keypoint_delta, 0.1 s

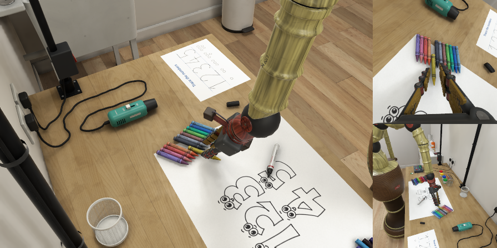R 31 789 611, -37 85 38, 45 -20 87, 26. Camera 835, -3 74 67, 100 4 0

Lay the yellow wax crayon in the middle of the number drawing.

R500499500500501500500500500
